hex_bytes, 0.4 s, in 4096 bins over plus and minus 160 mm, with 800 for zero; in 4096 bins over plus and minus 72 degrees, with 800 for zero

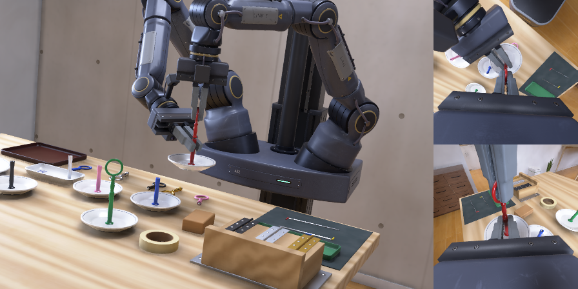R -17 289 1315, 57 38 -73, -78 -1 -62, 9. L -17 218 1316, 0 100 -1, 100 0 2, 4. Camera 1223, 3 21 98, 99 -12 0

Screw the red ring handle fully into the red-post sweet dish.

800800800800800800FFA7F7807800805800D4DFFF
